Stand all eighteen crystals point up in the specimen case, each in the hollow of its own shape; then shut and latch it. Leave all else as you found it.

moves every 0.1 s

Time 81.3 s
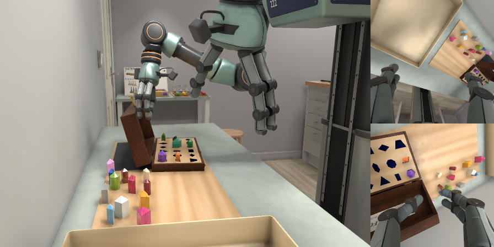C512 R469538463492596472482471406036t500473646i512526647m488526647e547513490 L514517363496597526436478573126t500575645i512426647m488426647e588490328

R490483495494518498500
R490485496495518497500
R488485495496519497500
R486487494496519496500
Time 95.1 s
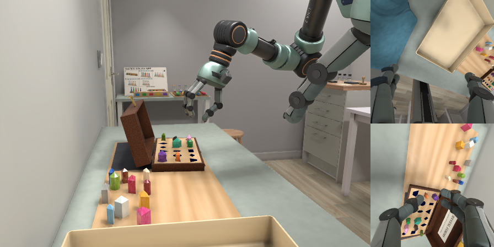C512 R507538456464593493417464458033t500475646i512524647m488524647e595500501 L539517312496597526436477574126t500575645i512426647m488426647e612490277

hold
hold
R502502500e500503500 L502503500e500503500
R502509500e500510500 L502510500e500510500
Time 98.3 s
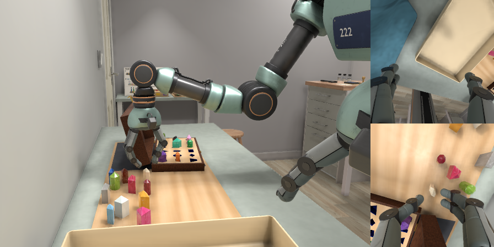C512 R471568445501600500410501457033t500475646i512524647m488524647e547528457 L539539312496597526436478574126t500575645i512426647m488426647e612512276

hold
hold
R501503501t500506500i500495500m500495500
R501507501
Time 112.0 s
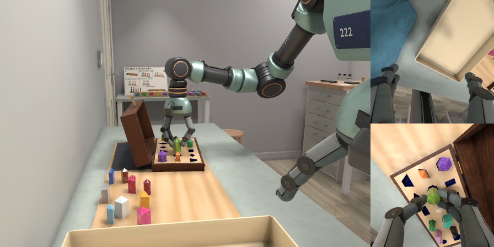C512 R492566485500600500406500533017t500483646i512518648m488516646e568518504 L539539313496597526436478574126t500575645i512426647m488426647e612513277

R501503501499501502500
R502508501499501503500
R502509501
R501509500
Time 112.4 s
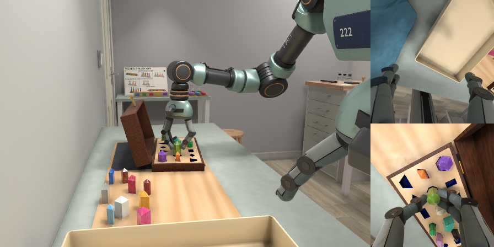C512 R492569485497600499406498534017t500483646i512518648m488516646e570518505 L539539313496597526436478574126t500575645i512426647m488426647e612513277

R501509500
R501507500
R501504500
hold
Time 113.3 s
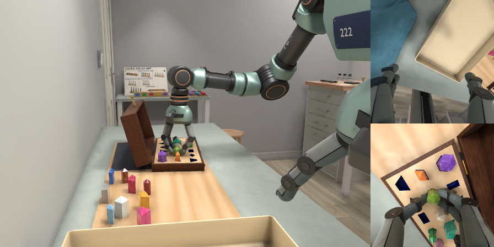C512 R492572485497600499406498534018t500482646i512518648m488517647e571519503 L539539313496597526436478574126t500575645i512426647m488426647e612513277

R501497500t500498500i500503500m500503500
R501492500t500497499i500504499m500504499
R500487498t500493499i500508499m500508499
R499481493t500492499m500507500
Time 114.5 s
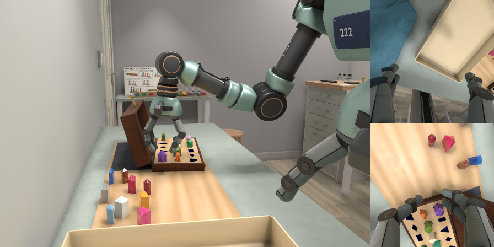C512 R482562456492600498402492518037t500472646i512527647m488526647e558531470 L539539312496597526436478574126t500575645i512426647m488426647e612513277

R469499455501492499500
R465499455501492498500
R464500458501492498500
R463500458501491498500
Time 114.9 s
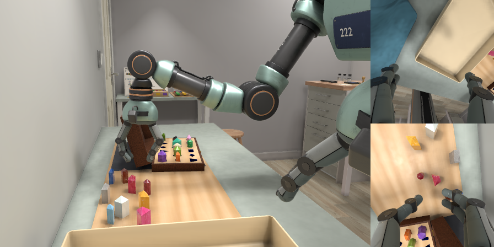C512 R466562434495600498400495504037t500472646i512527647m488526647e544526448 L539539312496597526436478574126t500575645i512426647m488426647e612513277

R465501461501492497500
R469505466501493498500
R476510474501495498500
R485512485500497499500
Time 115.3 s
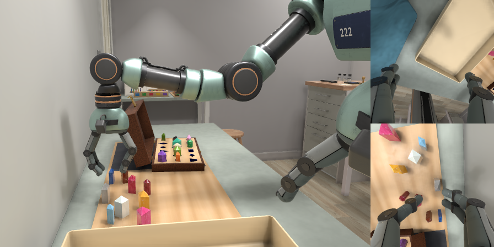C512 R453564420499600500400499494037t500472646i512527647m488526647e530512436 L539539312496597526436478574126t500575645i512426647m488426647e612512277

R493510493
R498506498
hold
hold
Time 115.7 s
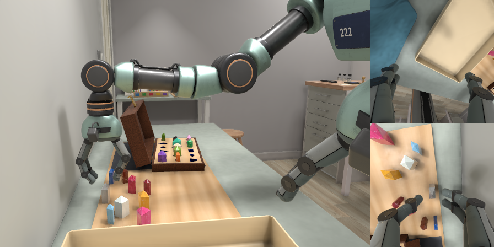C512 R450567416500600500400500493037t500472646i512527647m488526647e528508435 L539539312496597526436478574126t500575645i512426647m488426647e612512276

hold
R501500501500499500500
hold
R501501501500500500500t500505500i500494500m500495500
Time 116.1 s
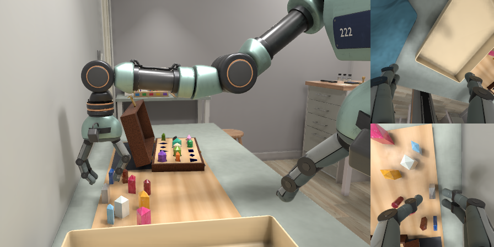C512 R450568416500600500400500492037t500472646i512527647m488526647e528509435 L539539312496597526436478574126t500575645i512426647m488426647e612512277

R501503502
R502509502t500505500i500494500m500495500
R502515502t500505500i500494500m500495500
R501517501t500505500i500494500m500495500
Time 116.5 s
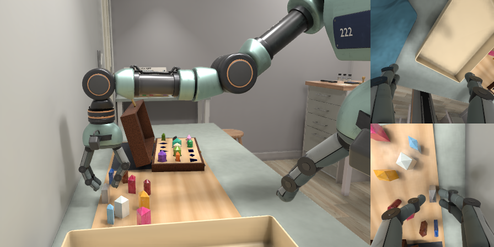C512 R450573417500600500400500492023t500479646i512519647m488520647e528509436 L539539312496597526436478574126t500575645i512426647m488426647e612512277

R500511501t500505500i500494500m500495500
R501506501t500505500i500494500m500495500
Rt500505500i500494500m500495500
Rt500505500i500494500m500495500
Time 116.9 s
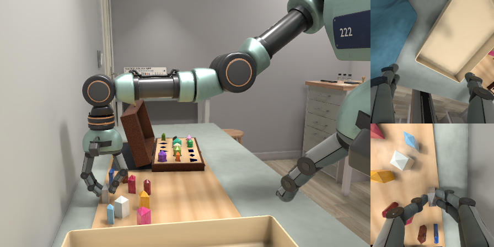C512 R450575417500600500400500492013t500484646i512514647m488515647e527508436 L539539312496597526436478574126t500575645i512426647m488426647e612512276

Rt500501500i500499499m500495500
Rt500503498i500497498m500498499
Rt500507497i500494497m500496498
R501497501t500511495i500491497m500494497
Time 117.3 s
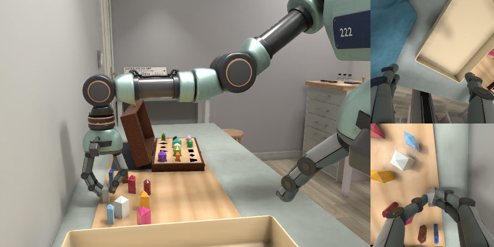C512 R450575417500600500400500492011t500485646i512513647m488513647e527508436 L539539312496597526436478574126t500575645i512426647m488426647e612512277

R501491501
R502481501t500510496
R502469502m500493497
R504464505
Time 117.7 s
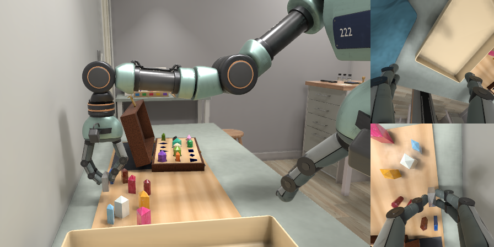C512 R450566417500600500400500492010t500486645i512512647m488513646e528509436 L539539312496597526436478574126t500575645i512426647m488426647e612512277

R507468509500500501500
R513477516499500502500
R520485526499500503500
R526492534499500503500
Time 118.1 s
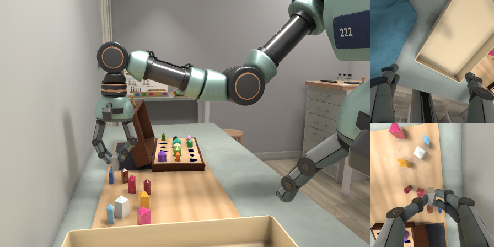C512 R457557425496600499400496492010t500486645i512512647m488513646e534516439 L539539312496597526436478574126t500575645i512426647m488426647e612512276

R531496542498500504500
R534498546498499505500
R534499547498499505500
R533499546
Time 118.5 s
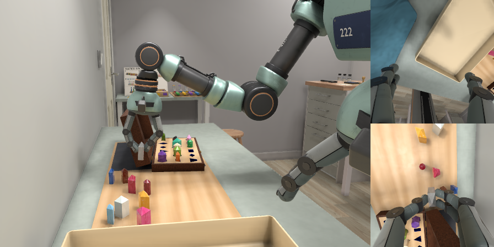C512 R470557444489599496401489492010t500486645i512512647m488513646e548528456 L539539312496597526436478574126t500575645i512426647m488426647e612512276

R533499546
R532499546500501499500
R531499547501501497500
R530500548502500495500
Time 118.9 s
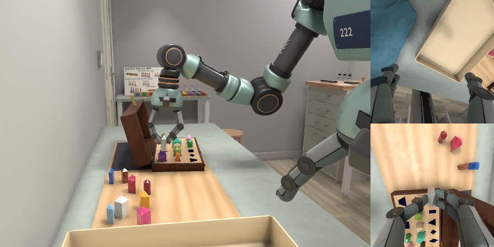C512 R484557463491600497401491492010t500486645i512512647m488513646e559528482 L539539312496597526436478574126t500575645i512426647m488426647e612513277

R528500548502500494500
R527500548501501495500
R527500550501501496500
R526500547501501497500
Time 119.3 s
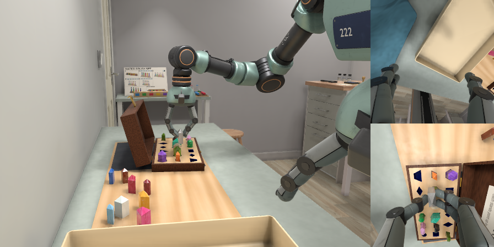C512 R495557484498600499400498493010t500486645i512512647m488513646e569513509 L539539313496597526436478574126t500575645i512426647m488426647e612513277

R524502542501501498500
R519508535500501498500
R513515524
R508517514
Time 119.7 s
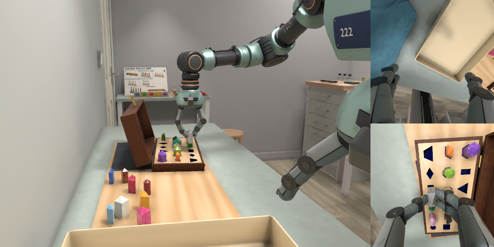C512 R502562497500600499400500494010t500486645i512512647m488513646e575493525 L539539313496597526436478574126t500575645i512426647m488426647e612513277

R505515507
R503510503
R502504500
R501500500501500500500
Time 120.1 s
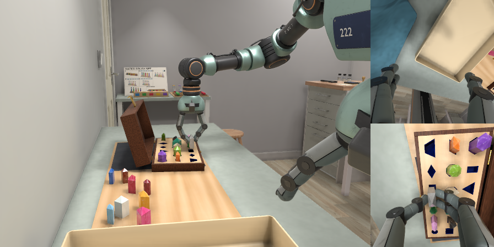C512 R503566498500600499400500494010t500486645i512512647m488513646e577494524 L539539313496597526436478574126t500575645i512426647m488426647e612513277

hold
hold
hold
R501503500499502502500
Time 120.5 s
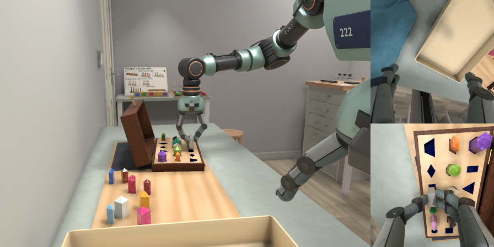C512 R503566498500600500400500494010t500486645i512512647m488513646e577495524 L539539313496597526436478574126t500575645i512426647m488426647e612513277

R501506499499503503500
R501508499499503502500
R501509499
R501509500
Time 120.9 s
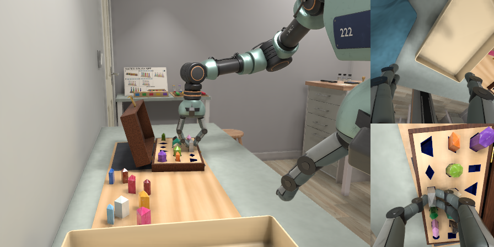C512 R503570498498600499400498498010t500486645i512512647m488513646e578497523 L539539313496597526436478574126t500575645i512426647m488426647e612513277

R501507500
R501504500
hold
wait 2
R501500500t500505499i500496499m500497499
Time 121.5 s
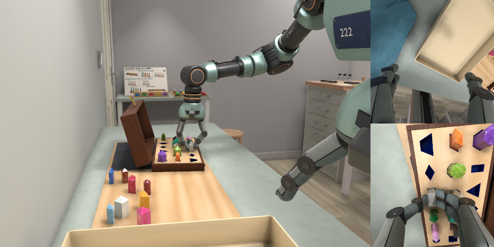C512 R503572498498600499400498497010t500486645i512512647m488513646e579499522 L539539313496597526436478574126t500575645i512426647m488426647e612513277

Rt500501500i500499500m500499500
Rt500499500i500501500m500501500
R501497500t500497500i500503500m500503500
R500493499t500496499i500504499m500504499
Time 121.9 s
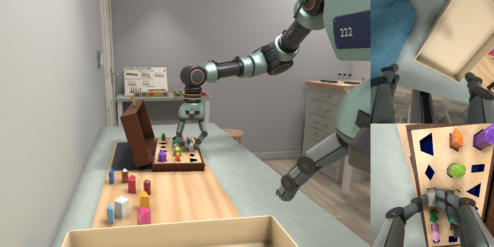C512 R503572498498600499400498497014t500484646i512514647m488515647e579499522 L539539313496597526436478574126t500575645i512426647m488426647e612513277

R500487498t500494500i500507500m500506500
R498481494500499501500t500496500i500506500
R496478488i500504500
R491481478500499500500
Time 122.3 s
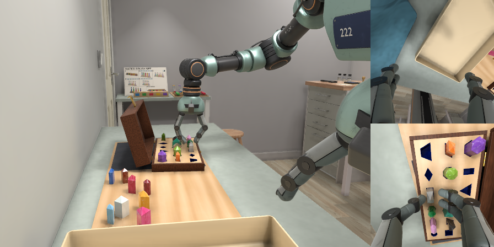C512 R501565495497600499400497497025t500479645i512520647m488520646e577495524 L539539313496597526436478574126t500575645i512426647m488426647e612513277

R487487469500498500500
R482494459500497501500
R479497453500497502500
R477498450500498502500
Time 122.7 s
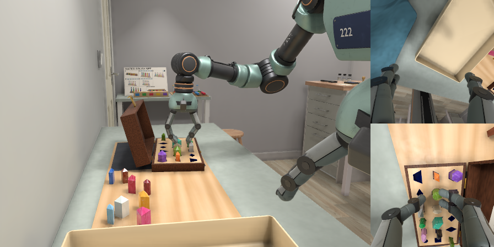C512 R495562482496600498400496494025t500478645i512521647m488521646e571517506 L539539313496597525436478574126t500575645i512426647m488426647e612513277

R476498449500498502500
R476499450500497502500
R475499452500497502500
R472500453500497501500
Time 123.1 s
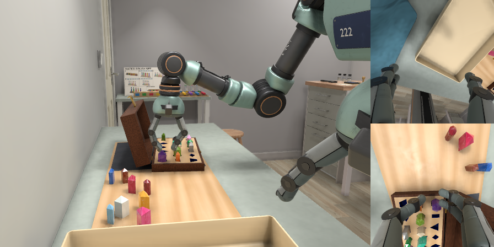C512 R483562458493600498401493489025t500478645i512521647m488521646e560530476 L539539312496597526436478574126t500575645i512426647m488426647e612513277

R471500454501497500500
R471500455501498499500
R471501456501498497500
R476505464502498497500
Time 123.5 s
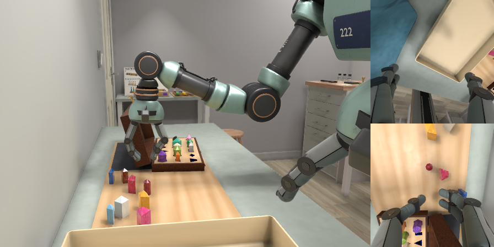C512 R470562438496600499401496486025t500478645i512521647m488521646e547528452 L539539312496597526436478574126t500575645i512426647m488426647e612513277

R481509472501498497500
R489511483
R494510492500500499500
R499506498500500500500
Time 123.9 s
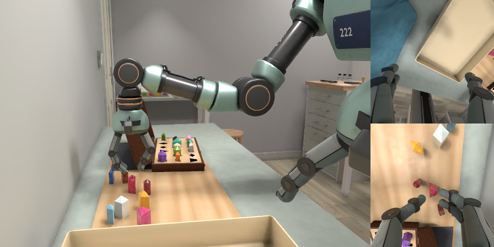C512 R464567429500600500401500484025t500478645i512521647m488521646e541523444 L539539312496597526436478574126t500575645i512426647m488426647e612512277

R500501500
hold
hold
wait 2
R501500502
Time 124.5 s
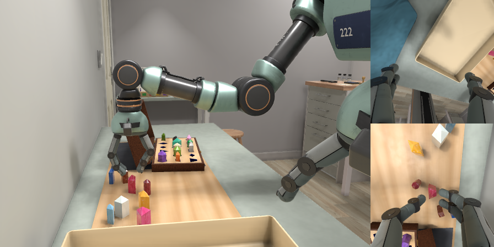C512 R464567429500600500401500484025t500478645i512521647m488521646e541523443 L539539312496597526436478574126t500575645i512426647m488426647e612513277

hold
hold
hold
R500502501
R500506502500501500500
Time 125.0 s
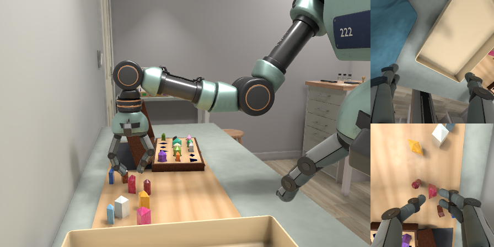C512 R464568429500600500401500484025t500478645i512521647m488521646e541523444 L539539312496597526436478574126t500575645i512426647m488426647e612513277

R501512502
R501516501
R501514500
R501509500500500500500
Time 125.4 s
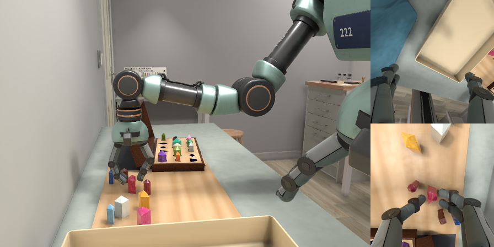C512 R464574430500600500401500485025t500478645i512521647m488521646e542524444 L539539312496597526436478574126t500575645i512426647m488426647e612513277

hold
R501501501
hold
hold
Rt500504500i500495500m500496500
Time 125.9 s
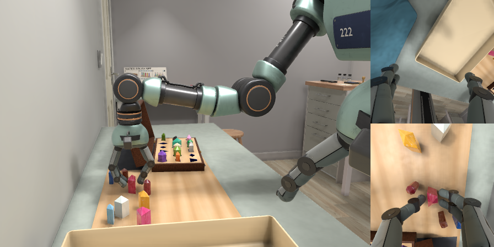C512 R464575430500600500401500485025t500479645i512521647m488521646e542524444 L539539312496597526436478574126t500575645i512426647m488426647e612513277

Rt500505500m500495500
Rt500505500i500494500m500495500
Rt500505500i500494500m500495500
Rt500502500i500497500m500495500
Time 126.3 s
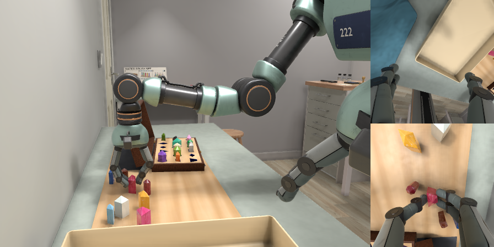C512 R464575430500600500401500485015t500483646i512516647m488515647e542524444 L539539312496597526436478574126t500575645i512426647m488426647e612513277

Rt500499500i500500499m500495500
Rm500495500
Rt500500499m500494499
Rm500494500
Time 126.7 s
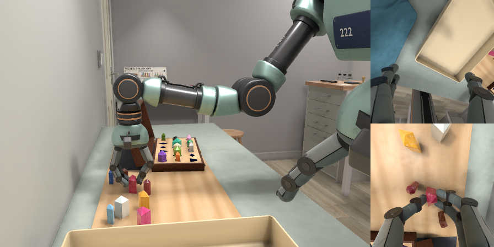C512 R464575430500600500401500485014t500482646i512516646m488511647e542524444 L539539312496597526436478574126t500575645i512426647m488426647e612513277

Rm500494500
Rt500503499i500499500m500499499
Rt500507498i500496499m500498498
R501498501t500506498i500497499m500499498
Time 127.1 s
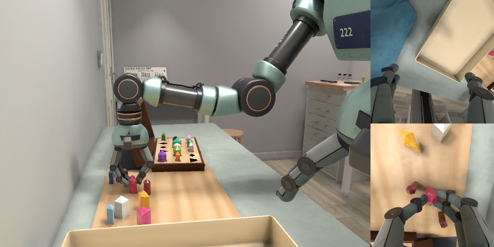C512 R464575430500600500401500485011t500484645i512515646m488508646e542524444 L539539312496597526436478574126t500575645i512426647m488426647e612513277

R501493501i500497499m500497499
R501486500i500496499m500496499
R501475501499499500500t500505498i500495498m500496498
R501466502499497501500
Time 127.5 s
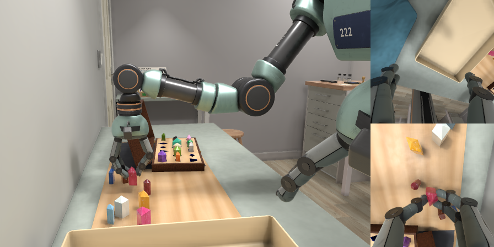C512 R464568430500600500401500484010t500484645i512515646m488508646e541523444 L539539312496597526436478574126t500575645i512426647m488426647e612513277

R501467505499492502500
R503475508499487503500
R504483510499483503500
R505489511499481503500t500507498i500494498m500496498
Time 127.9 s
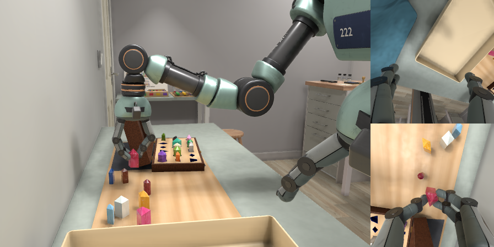C512 R465558433496600498407495464010t500485645i512515646m488508646e542524447 L539539312496597526436478574126t500575645i512426647m488426647e612513277

R505493512499480503500i500493498m500495499
R506496512500481503500
R507497512500481503500
R508497511500481503500m500495498
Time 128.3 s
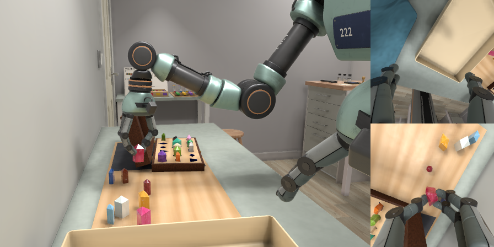C512 R467557437492600496421491439009t500485645i512515646m488507646e545526452 L539539312496597526436478574126t500575645i512426647m488426647e612513277

R509498512500480503500
R509499512500480503500
R509499513500481502500
R509498512501481502500
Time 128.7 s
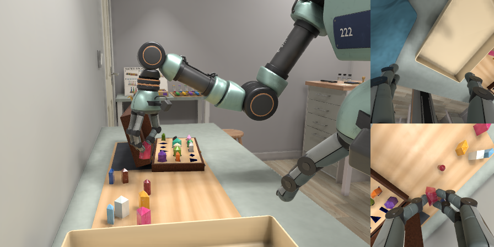C512 R470556443490599493443489419009t500485645i512515646m488507646e548528459 L539539312496597526436478574126t500575645i512426647m488426647e612513277

R510498512501481502500
R510498511501481502500
R510499511501481502500
R510499511501481502500
